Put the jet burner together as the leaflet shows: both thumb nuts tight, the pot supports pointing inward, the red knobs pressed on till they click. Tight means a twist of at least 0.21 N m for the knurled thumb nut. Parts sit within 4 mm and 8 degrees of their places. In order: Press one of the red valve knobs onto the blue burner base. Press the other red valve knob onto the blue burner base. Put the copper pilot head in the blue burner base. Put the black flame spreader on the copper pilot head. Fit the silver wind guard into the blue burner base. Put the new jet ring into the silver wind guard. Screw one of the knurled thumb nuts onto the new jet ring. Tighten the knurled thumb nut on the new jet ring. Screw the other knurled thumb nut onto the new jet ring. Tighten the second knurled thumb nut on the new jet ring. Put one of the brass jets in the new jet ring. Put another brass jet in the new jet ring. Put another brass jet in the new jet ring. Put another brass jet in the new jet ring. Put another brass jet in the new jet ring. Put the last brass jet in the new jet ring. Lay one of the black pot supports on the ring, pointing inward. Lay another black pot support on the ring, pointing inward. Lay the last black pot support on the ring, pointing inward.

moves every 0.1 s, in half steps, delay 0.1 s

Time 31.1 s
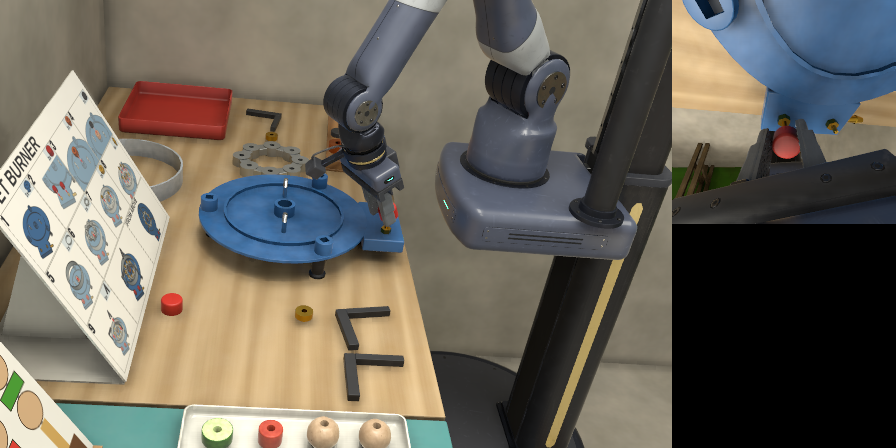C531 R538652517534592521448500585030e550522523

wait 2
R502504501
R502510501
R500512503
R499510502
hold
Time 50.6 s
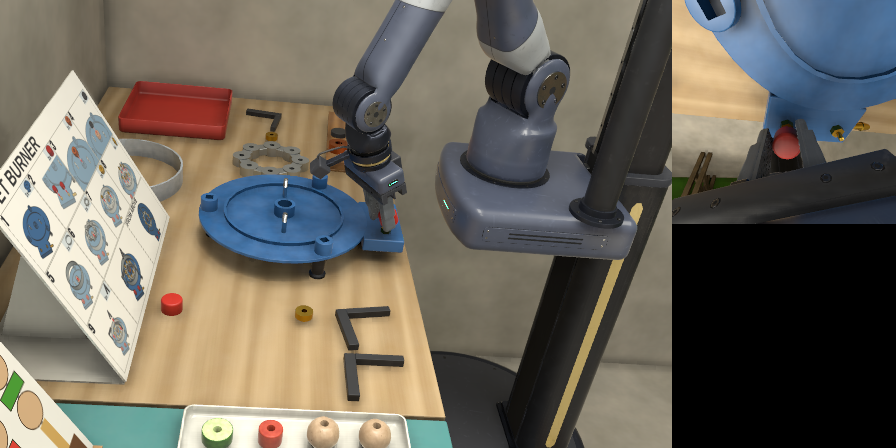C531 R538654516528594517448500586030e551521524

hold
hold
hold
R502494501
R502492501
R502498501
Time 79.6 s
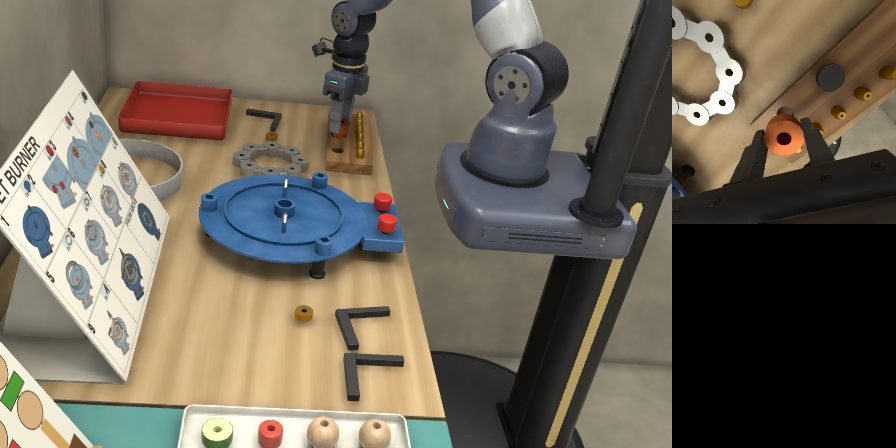C531 R521652609500600500545500589041e554521582

R454460443500482500500
R449468428500478500500
R449476421500478500500
R453484416499478502500
R454486409499476502500
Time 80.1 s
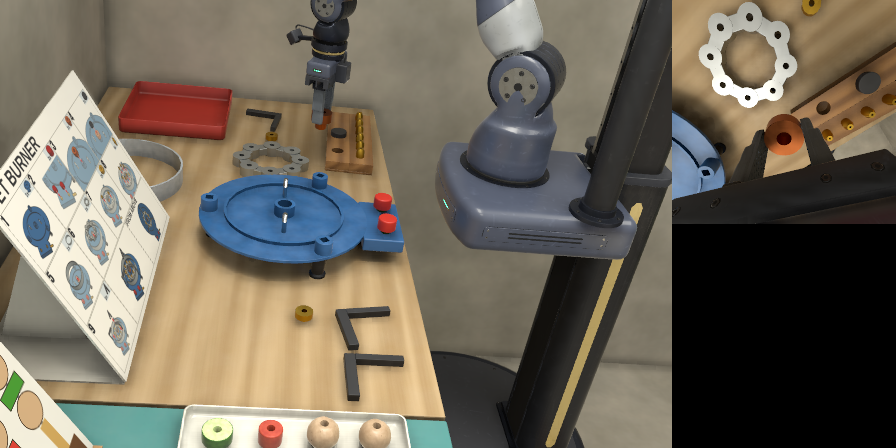C531 R510644596500600501532499595041e554517571

R456486397499474502500
R461486388500472500500
R469484382500472500500
R476484377497472500500
R485488388497474500500
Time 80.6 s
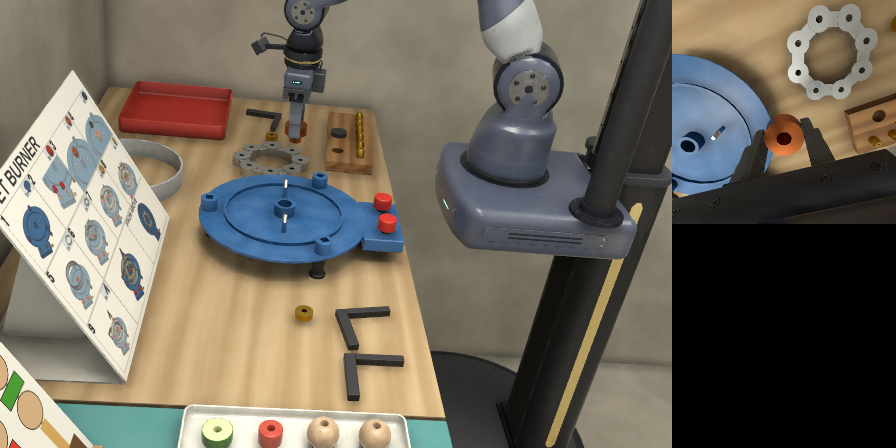C531 R497640565500600501506499600041e551516557

R491492393499474502500
R498498397499476502500
R505504402498478499500
R507520411498480499500
R511534425498482499500
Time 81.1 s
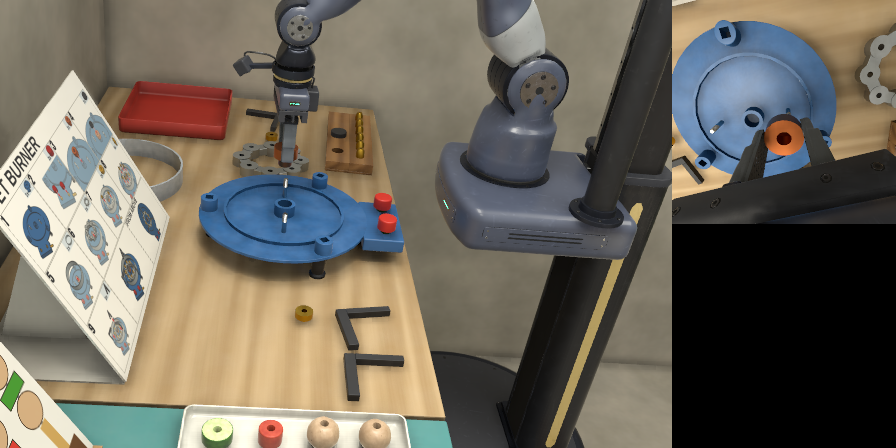C531 R495638537500600501483499599041e551517544

R507538454
R504532480499496502500
R503522497
R504512501
R503504503
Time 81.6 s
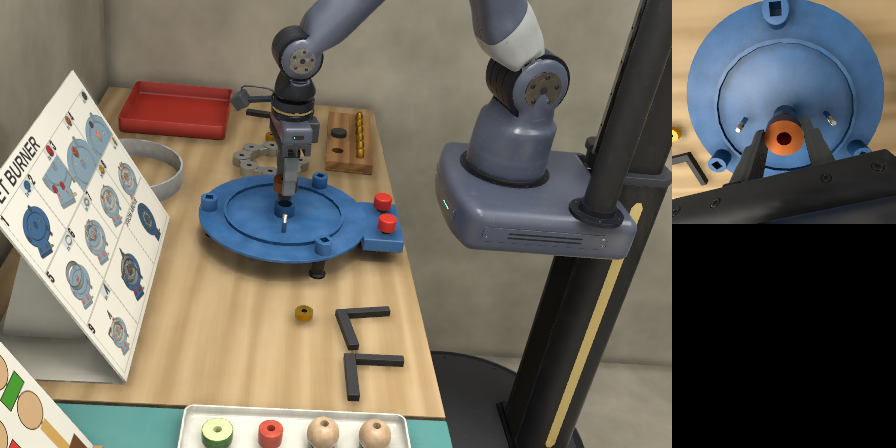C531 R496647525500600500475500597041e545521538

hold
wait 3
R502498504
hold
hold
hold
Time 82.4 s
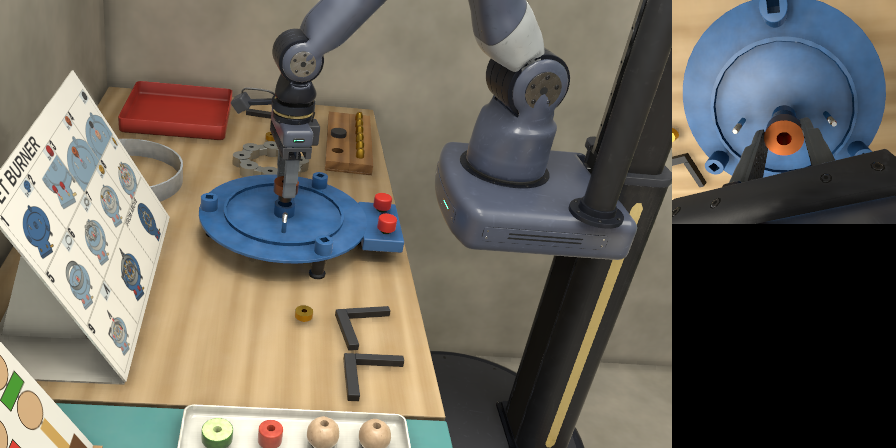C531 R496648526500600500475500597041e545521538

R502500501
R503506500
R503512500
R502516501
R500516503
R502514501
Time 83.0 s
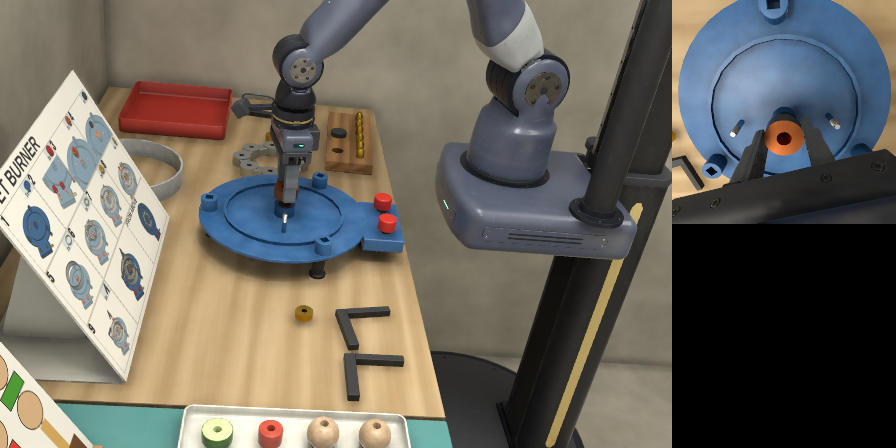C531 R496651525500600500475500597041e543523537

R502512501
R502510501
hold
R502500501
hold
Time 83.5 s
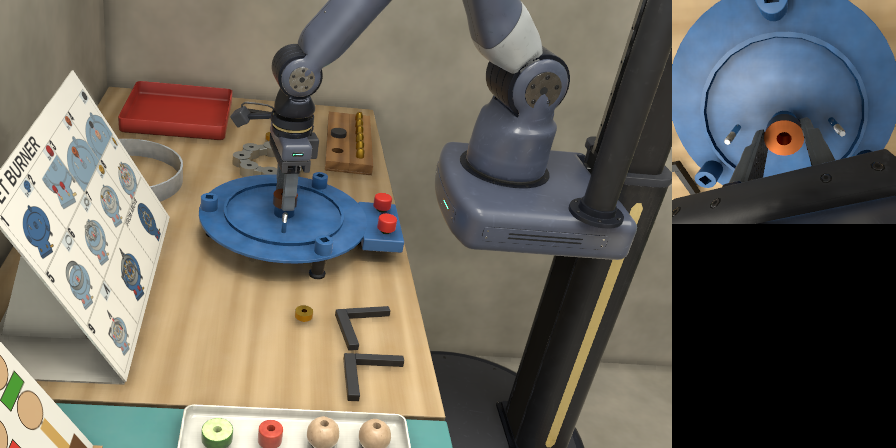C531 R496654526500600500475500597041e541524537

hold
R502500501500500500515
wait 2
R502500501
R502488501
R502466501
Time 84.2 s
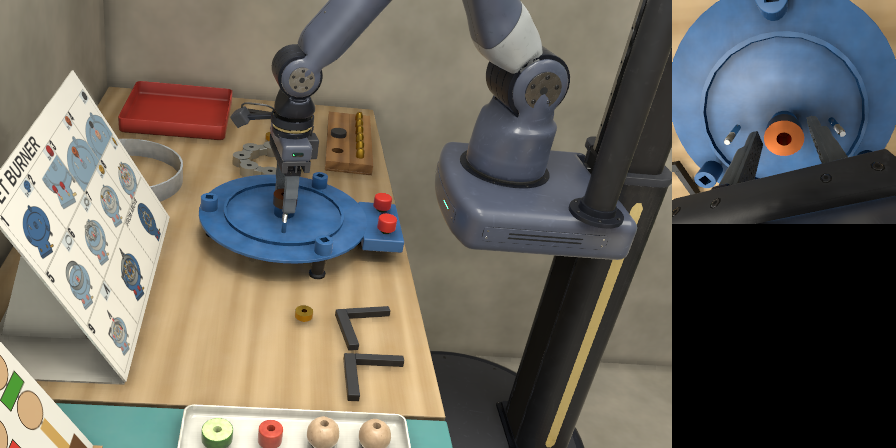C531 R496654526500600500475500597056e541524537

R497454516500502500500
R488458542500508500500
R483472564500514500503
R483486572500518500500
R488494576500518500495
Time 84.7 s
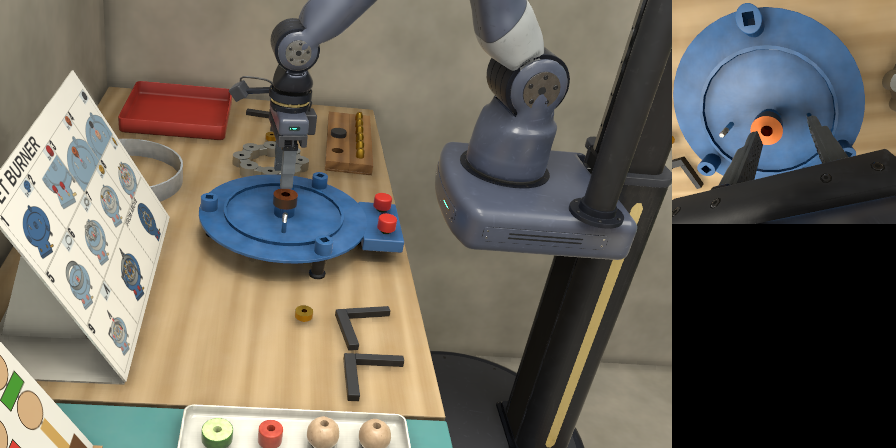C531 R494645533500600500480500598059e546520542

R491498576500518500500
R493500580500518500500
R494502584502518501500
R499502594502520501500
R505504612501526498500
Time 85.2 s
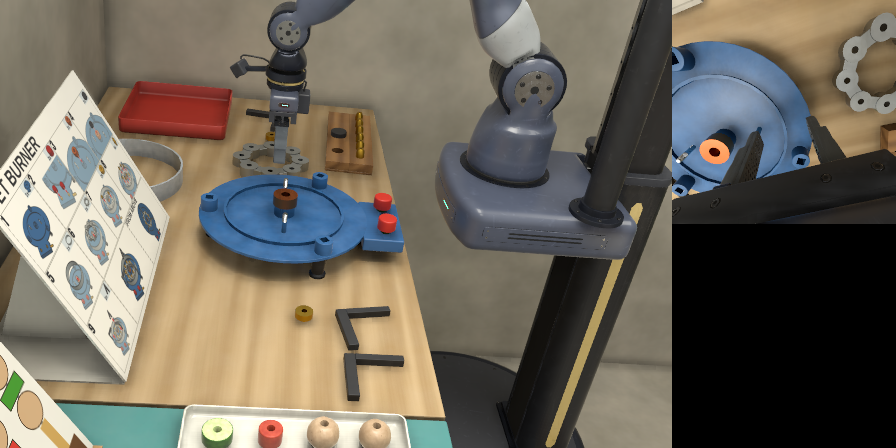C531 R492645555500600500497500600054e545520553

R513506624501528498500
R522506626502528501500
R530506625502528501500
R539506624500530500500
R544506613501526498500
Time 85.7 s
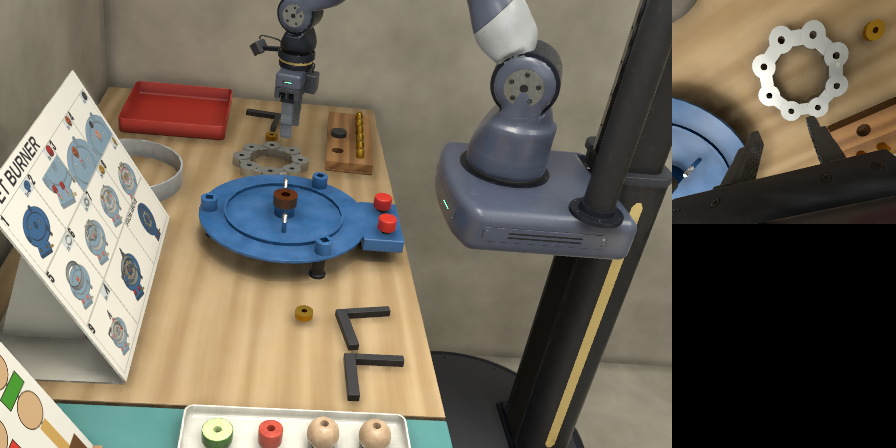C531 R496646587500600500523500597054e546522569

R547506605503524500500
R544504587503522500500
R543504573500520500500
R544506566500518500500
R545508562501516498500
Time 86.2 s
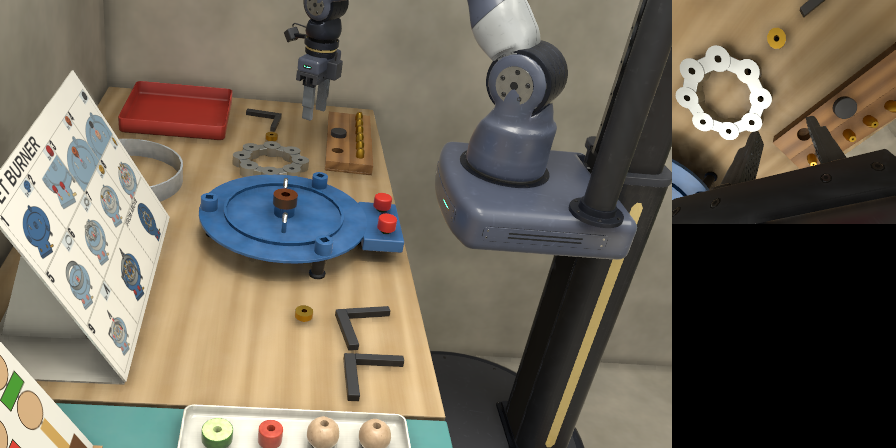C531 R508648613500600500544501590054e551523582

R545510559501516498500
R546514557500516500500
R541516548502514501500
R528518532503510500500
R517518517
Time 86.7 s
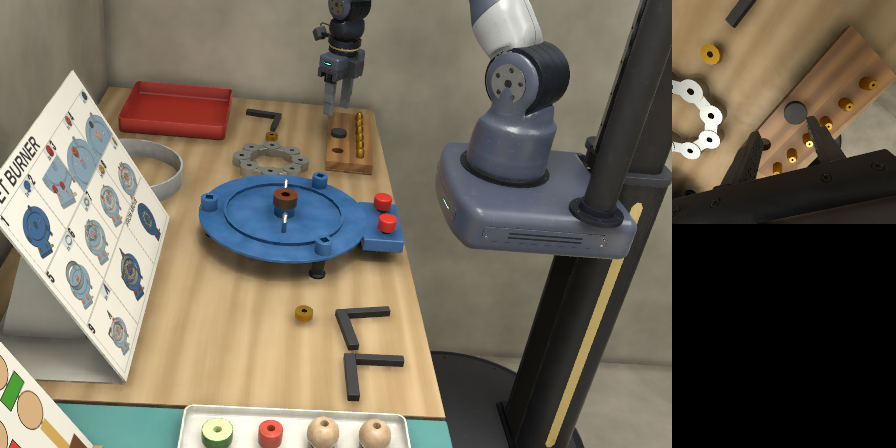C531 R520652628500600500556501583054e555525592

R508514506
R503508500
hold
hold
hold
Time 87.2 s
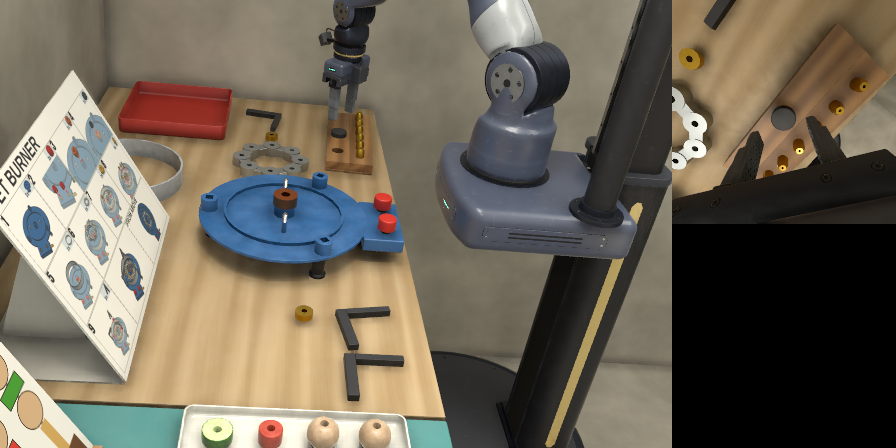C531 R522655630500600500558500581054e555527594

hold
hold
hold
R500500497
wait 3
R501520498
R501542498
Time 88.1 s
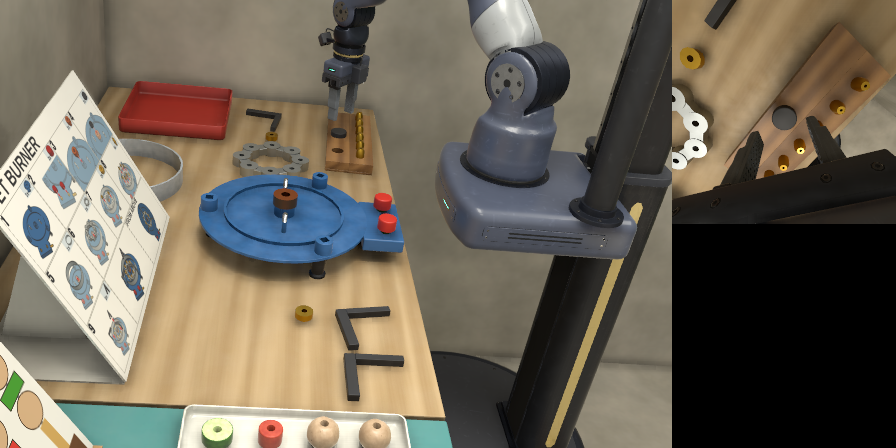C531 R522655630500600501558500581054e555527594

R503548500
R503540500
R500526500500502500500
R500514500
hold
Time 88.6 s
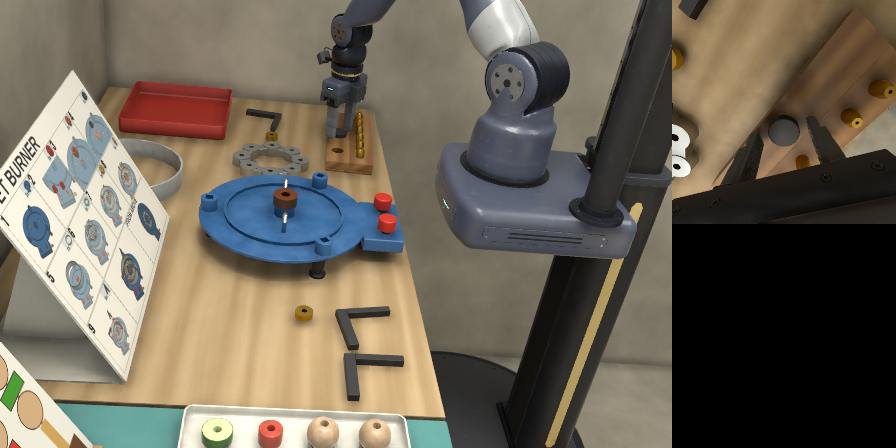C531 R522666630500600500559500581054e550533599

R501500498
R501500498500500500460
R501500498500500500460
R500498500500500500460
R500498500500500500460
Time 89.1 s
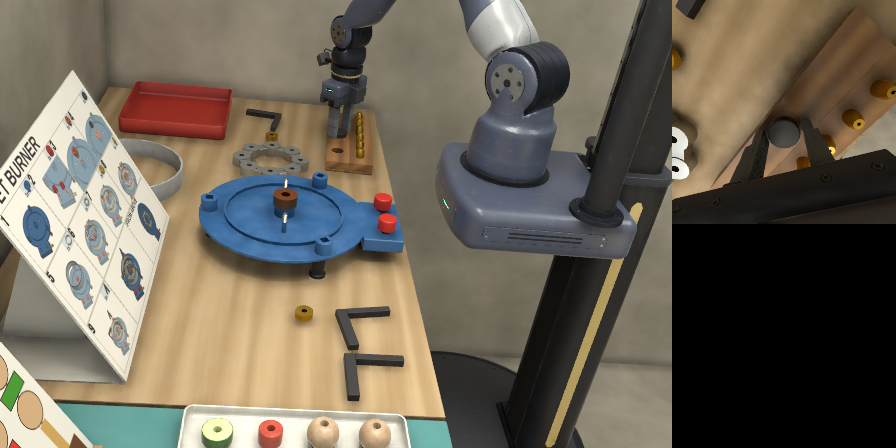C531 R522666630500600500559500581036e550534599

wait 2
R501496498
R501478498
R501458498
R500448500
R501454498
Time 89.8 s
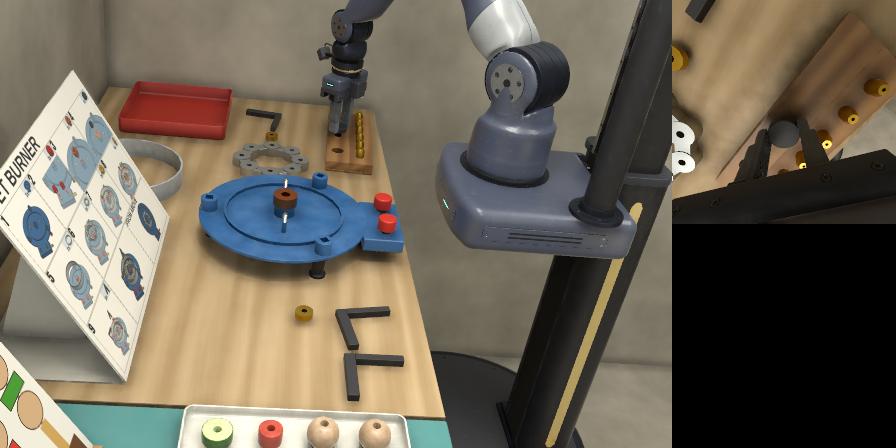C531 R522661630500600500559500581034e552531597

R501472498
hold
hold
hold
R486496483500494500500
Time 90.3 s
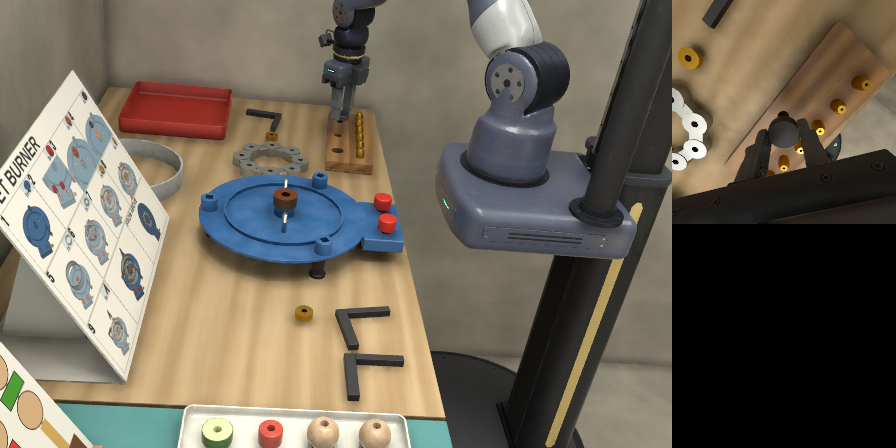C531 R522655630500600500559500581034e554527594

R467492462500488500500
R448486435500482500500
R435482413499476502500
R431480399499472502500
R435480390499472502500
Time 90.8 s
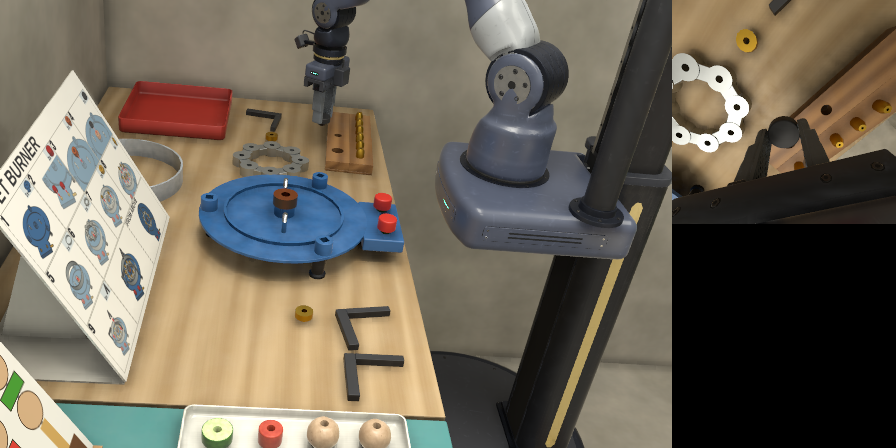C531 R510652614500600500545500589034e550525587

R445480388499472502500
R450480382500472500500
R456480379500472500500
R464482378499472502500
R476482377497472500500
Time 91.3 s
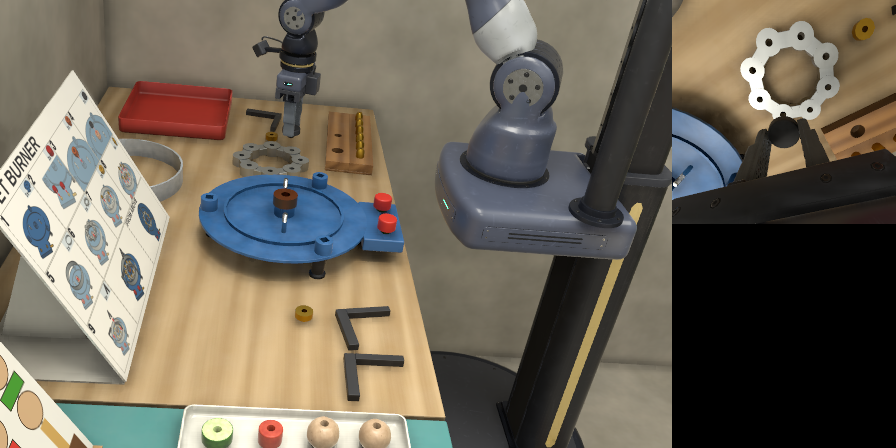C531 R495647584500600501521499598034e544522569

R484480374497472500500
R493480379499472502500
R499484389500474500500
R504486409498480499500
R506488421497482500500
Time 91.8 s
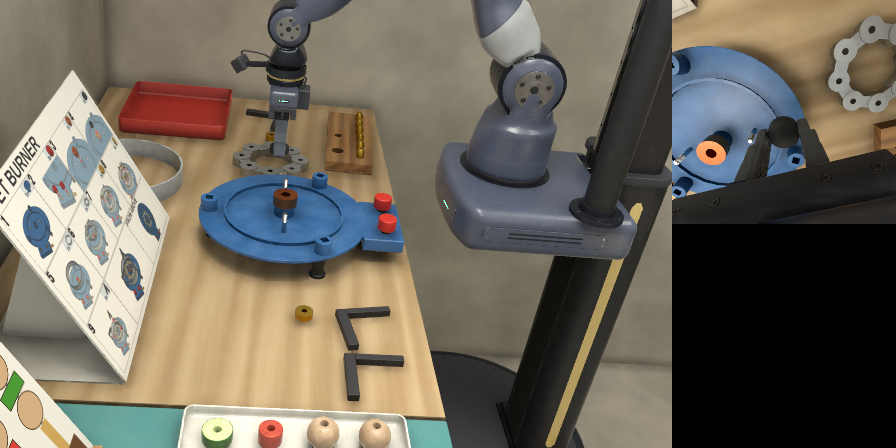C531 R491643552500600501495499600034e545520552

R511490428499482502500
R514494431500484500500
R517496428498484499500
R517500433498484499500
R515508448499488502500
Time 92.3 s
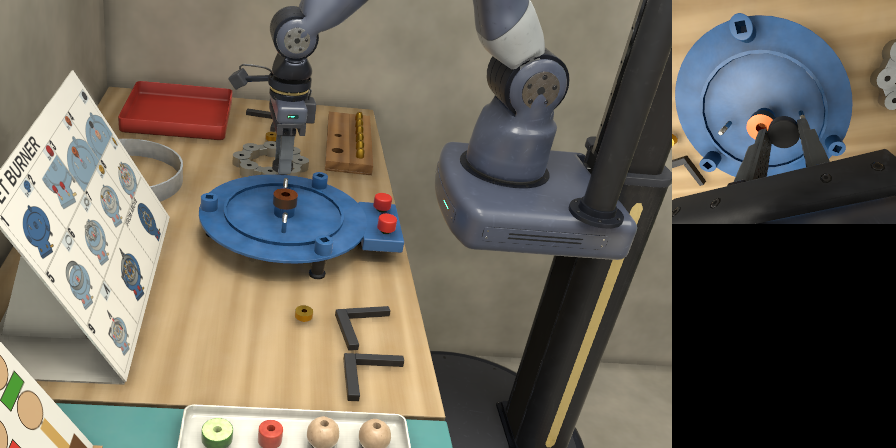C531 R494642532500600500480500598034e548519543

R513514466499492502500
R507512485
R503508497
R502504501
hold
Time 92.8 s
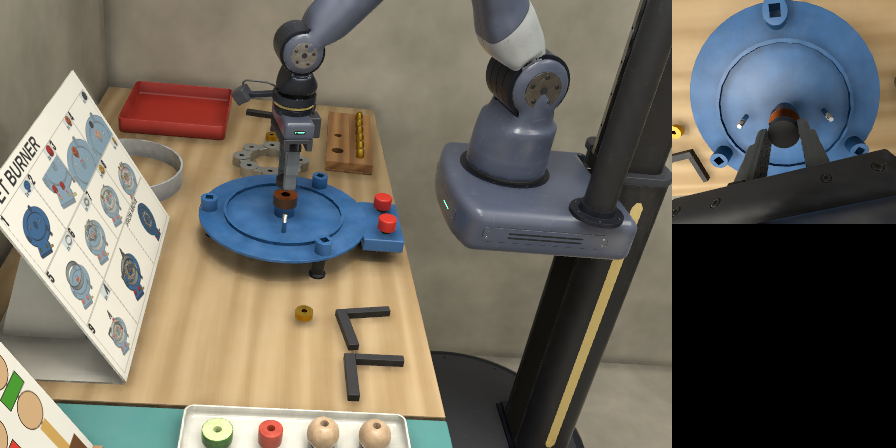C531 R496645525500600500475500597034e547520538

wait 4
R502498504
hold
hold
hold
R501504498
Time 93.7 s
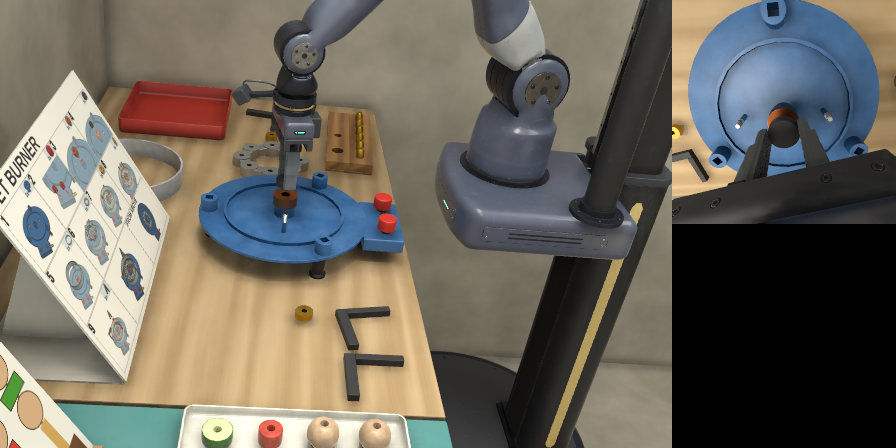C531 R496645526500600500475500597034e547520539

R501512498
R502516501
R502516501
R502514501
R502512501
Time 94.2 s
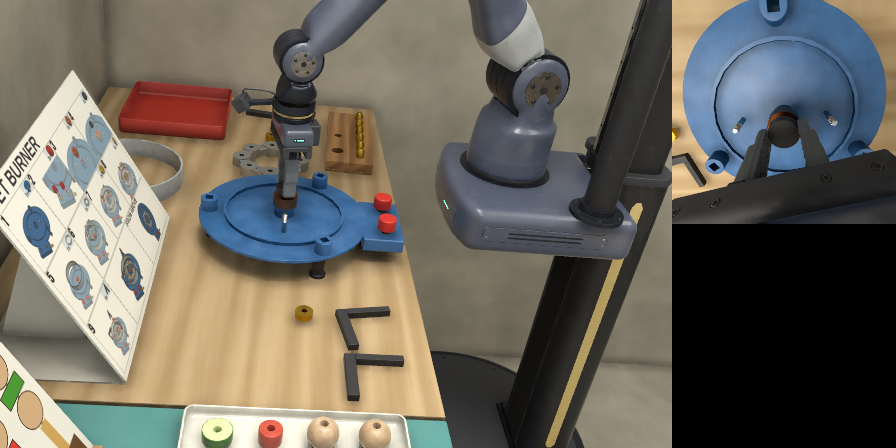C531 R496648525500600500475500597034e545521538

R502506501
hold
hold
R502502501500498500516
hold
hold
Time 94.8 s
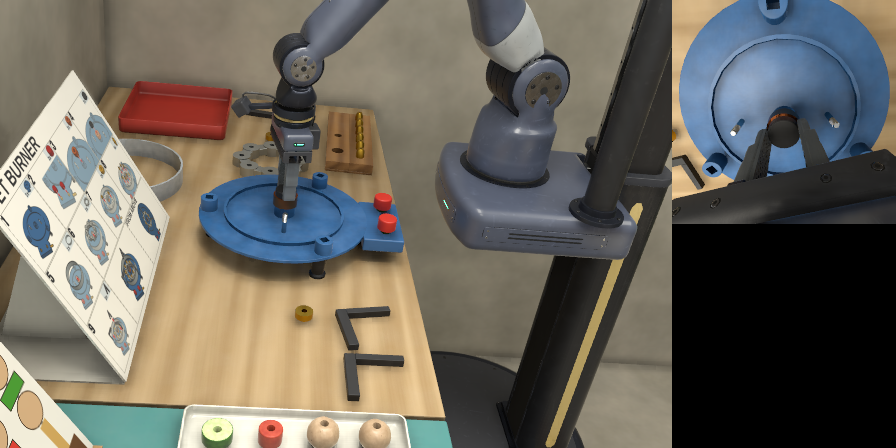C531 R496650525500600500474500597035e544522538

hold
hold
hold
R499488502
R493470502
R479466503500496500480
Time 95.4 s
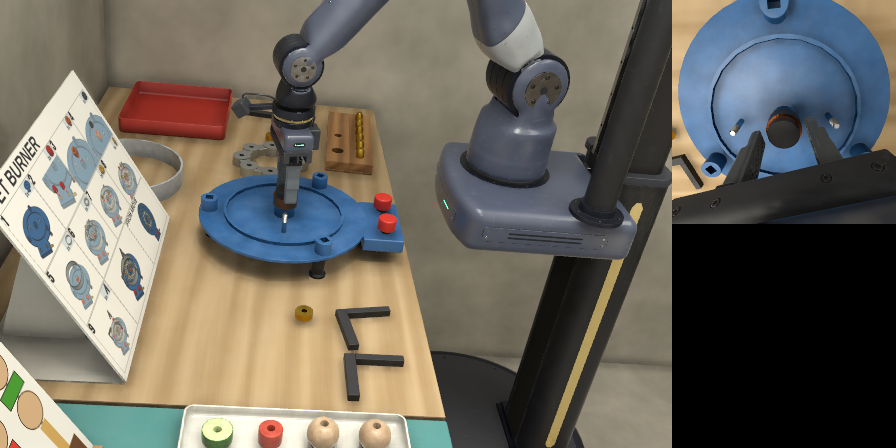C531 R496649525500600500474500597050e544522538

R459478505500490500500
R444490508500488500500
R438496511500486500500
R438498511500486500500
R440500512500486500500
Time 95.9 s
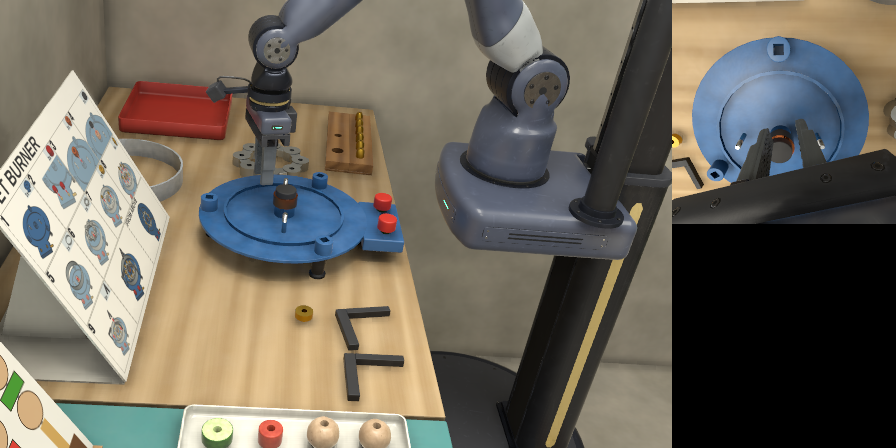C531 R485644527500600500466500594030e541524539

R440500515500486500500
R440502518500486500500
R439504519500484500500
R432504524500482503500
R429506529500480503500
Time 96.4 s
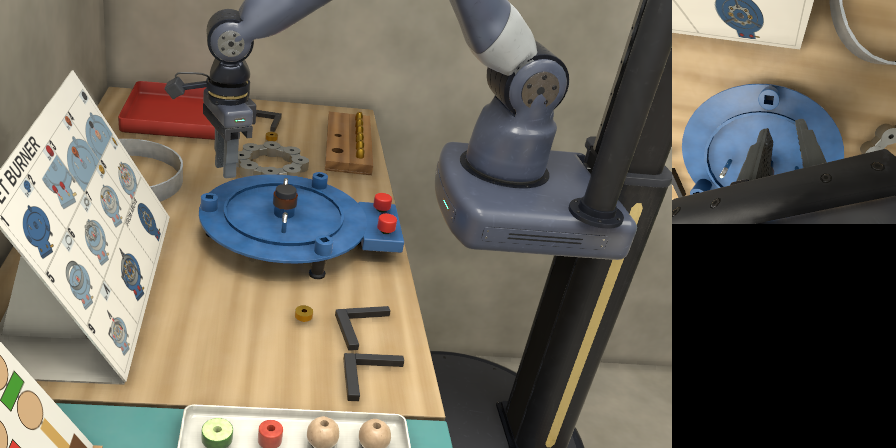C531 R468645531501600500453500588030e531532541

R430508533500480500500
R431510536500480500500
R431512538499480502500
R438514539500480503500
R443520543502480501500
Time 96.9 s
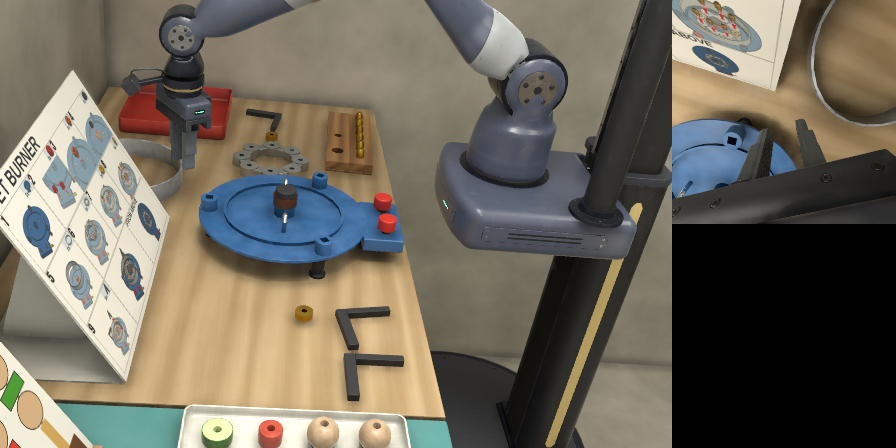C531 R448647540500600500437500578030e520544545

R452524538500482500500
R471524525500488500500
R486520514
R498512506500498503500
R500506503
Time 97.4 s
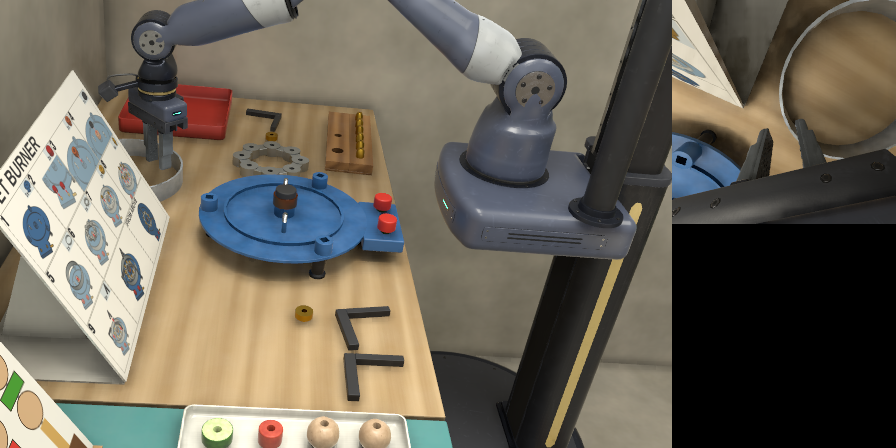C531 R438654548501600500428500569030e513556549

hold
hold
hold
R506518502500494500500
R509538505500490500500
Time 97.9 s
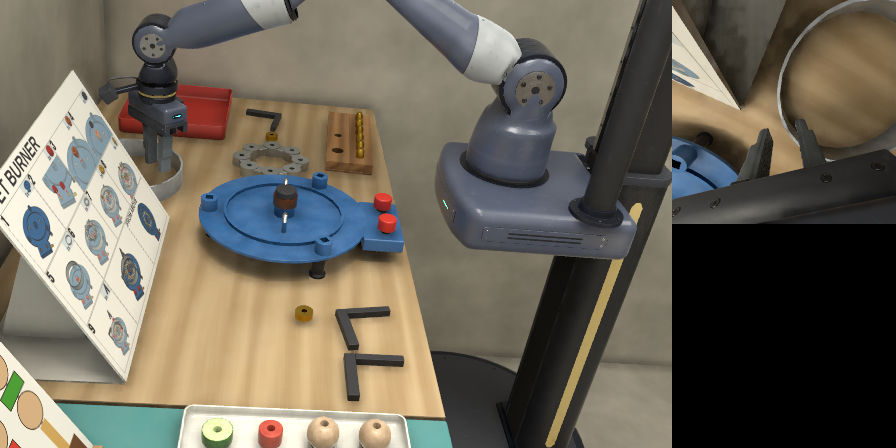C531 R438655549500600500427499568030e513556549

R510548506500490500500
R506546505500492500500
R505540504
R503534503500498500500
R503520500
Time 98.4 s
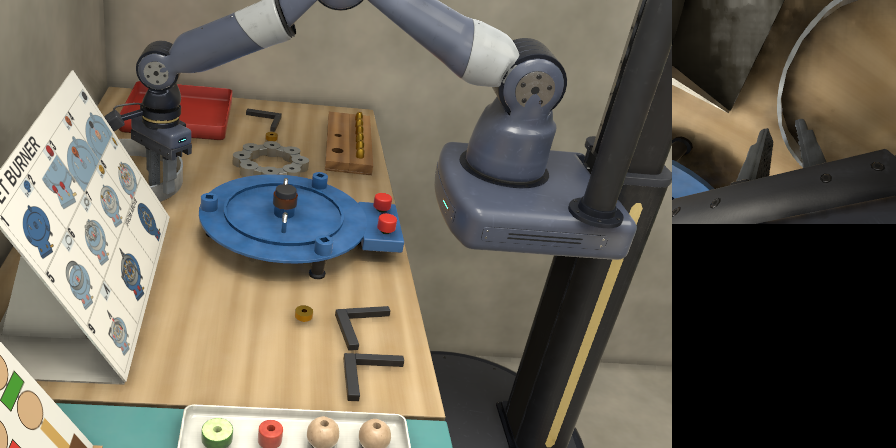C531 R439667550500600500422500563030e510562550

R501510498
R500504500
R502500501
hold
R502498501500500500470
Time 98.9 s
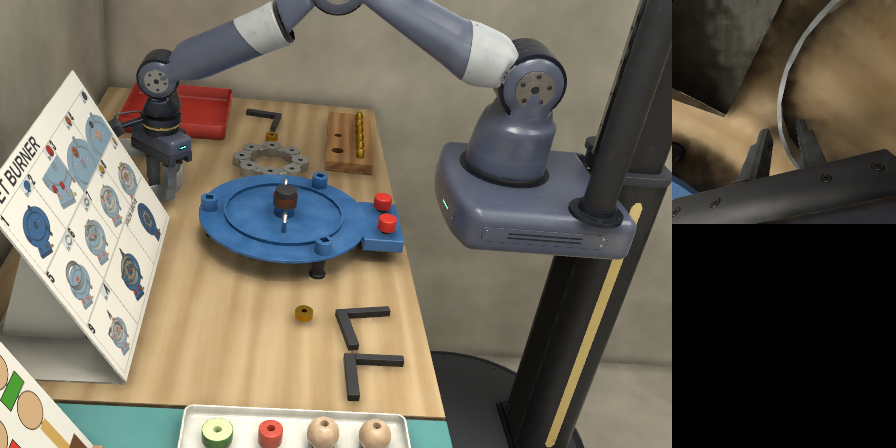C531 R439670549500600500422500563030e509564550

R502498501
hold
hold
hold
hold
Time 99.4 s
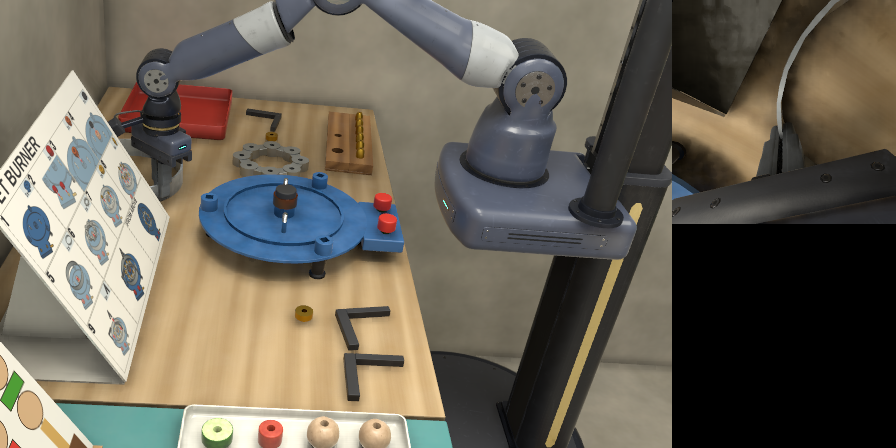C531 R439669549500600501422500563002e509564550

R502494501
R502476501
R502452501
R500424500
R500408500
R502420501
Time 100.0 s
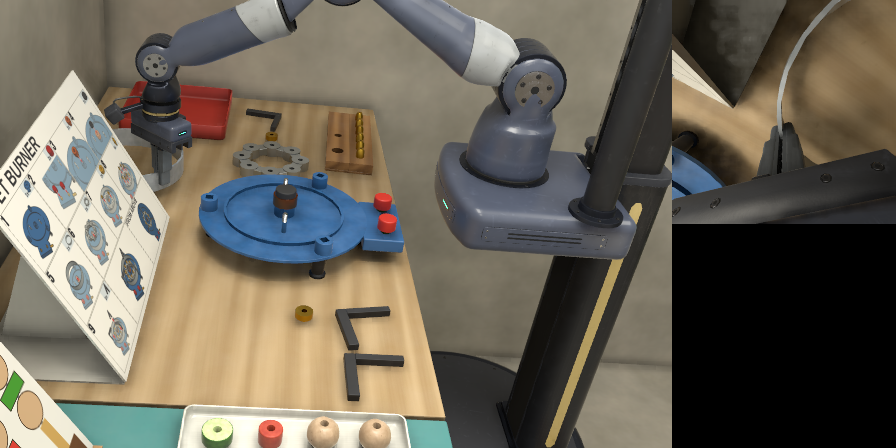C531 R439661549501600500422501563002e512559550

R502444501
R502472501
hold
hold
hold
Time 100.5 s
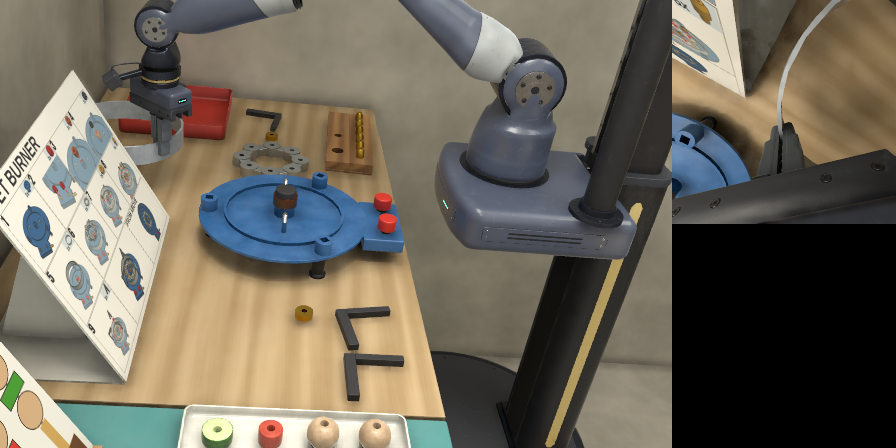C531 R439648549501600500422501563002e515552550

R496472502502500504500
R492448501
R490424499
R490414499
R493406499
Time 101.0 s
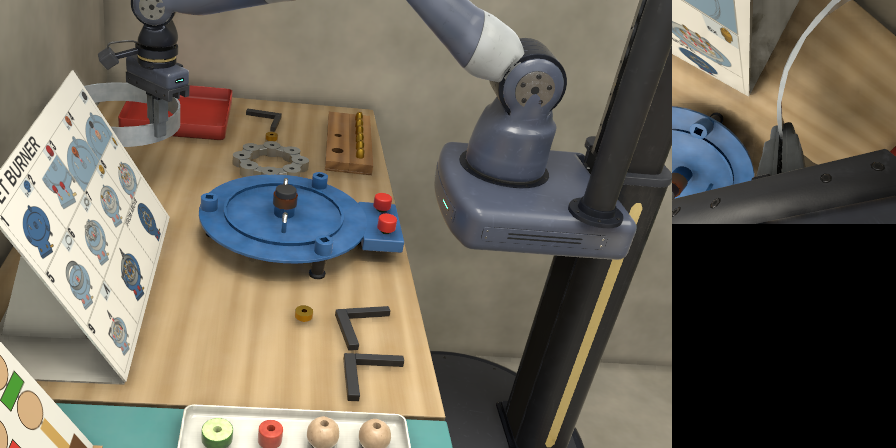C531 R437637549500600500422500563002e516550550

R496408499
R500408497502502501500
R504406498
R508410496
R514408493500502503500
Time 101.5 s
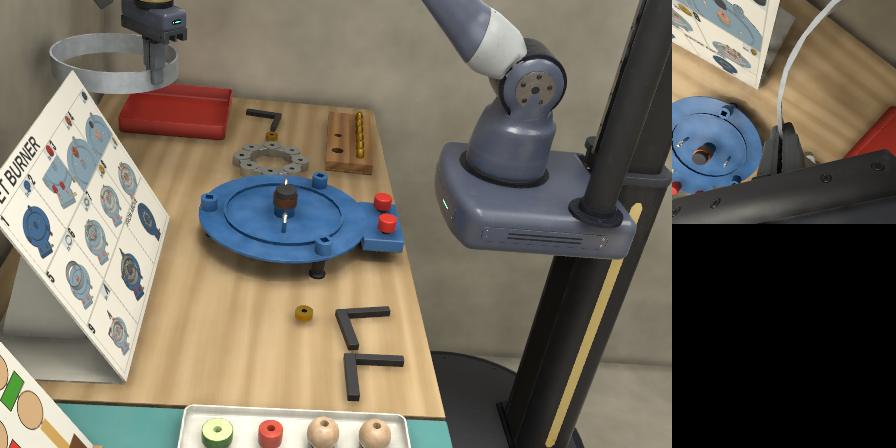C531 R437612549500600500423500564002e520544549

R519412487502504501500
R524416478502506501500
R537450450502516501500
R552480420500526503500
R566502404502530501500
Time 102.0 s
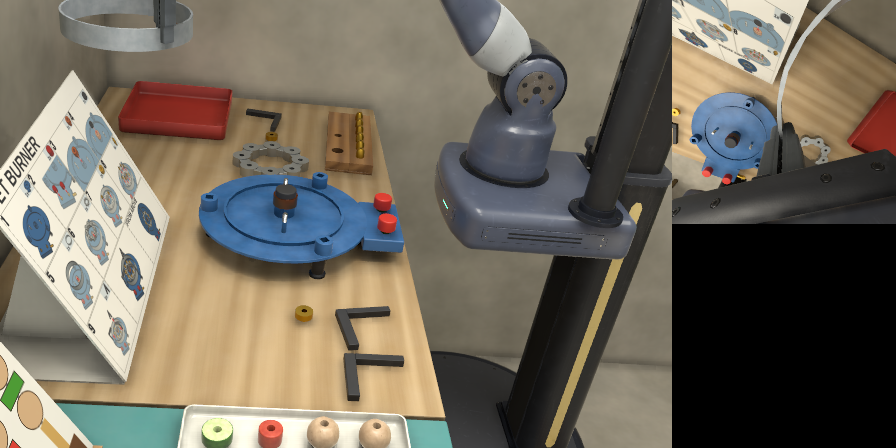C531 R444594540500600501430500571002e527536547

R577508403500532500500
R589512407500534500500
R594514417502534501500
R601516423502534501500
R608518431500534500500
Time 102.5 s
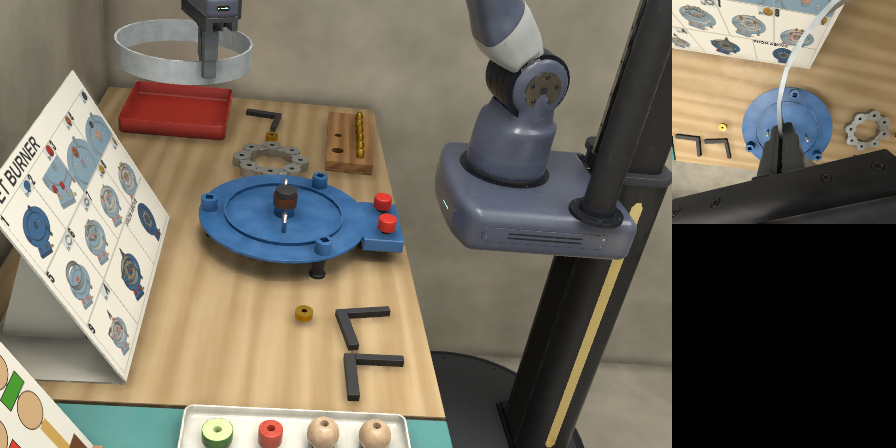C531 R466598514500600501456499590002e543522537

R609520445500532500500
R606526456500530500500
R592542465502526501500
R576560475503522500500
R548582483501514498500
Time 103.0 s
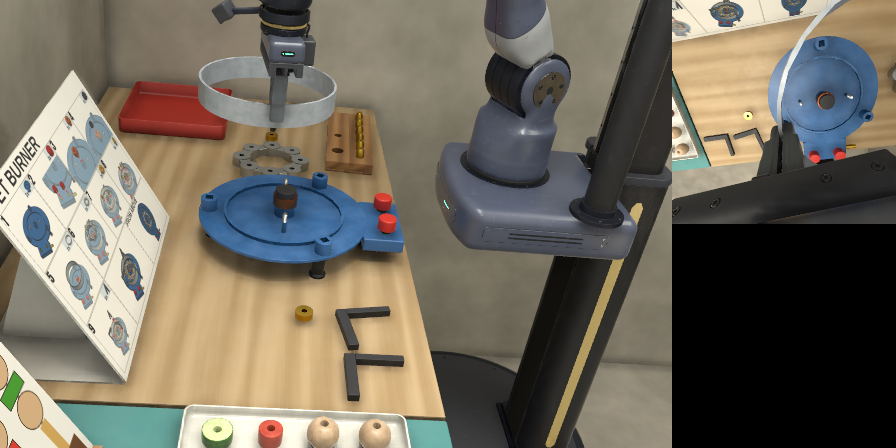C531 R492608500499600500483500599002e561513535

R522596490500508500500
R508612496
R503618503
R506616505
R509600508
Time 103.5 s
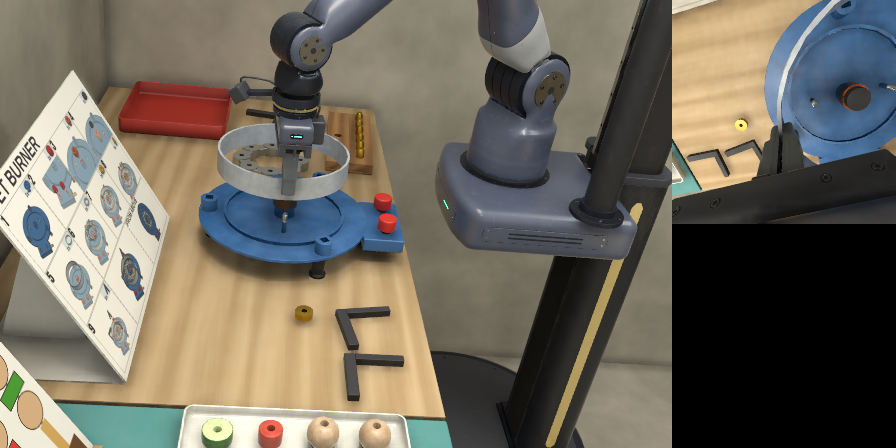C531 R497637498500600499488501599002e553519528

R511572509
R509544508
R506522505
R505510504
R503504505503500500500
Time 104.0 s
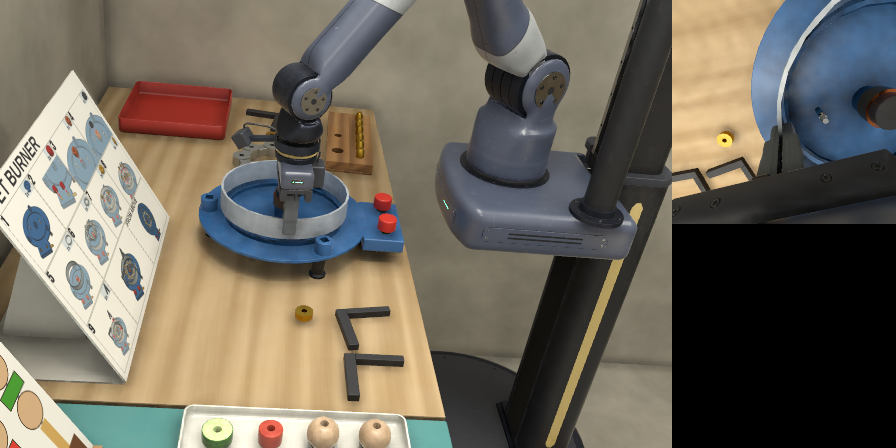C531 R499653499499600499488501599002e544526523

hold
R500496503503500500500
R502496501
R502498501503500500500
R502502501
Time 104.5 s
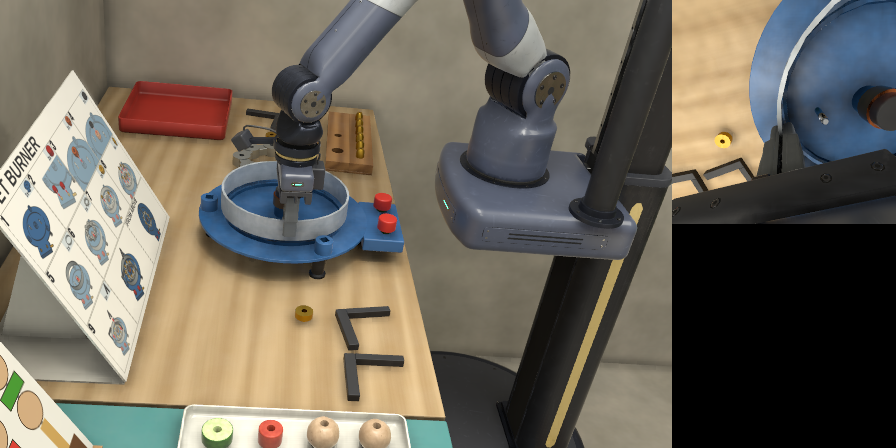C531 R499653499500600500488500599002e543527523

R500506503
R500508503
R500508503
R502508501
R503508503
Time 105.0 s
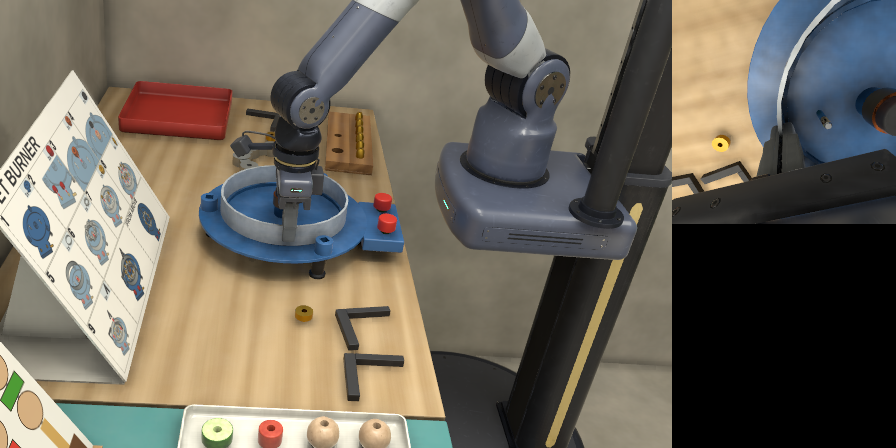C531 R499656499500600500488500599002e542528522

hold
hold
hold
R500500503500500500520
hold
R502500501
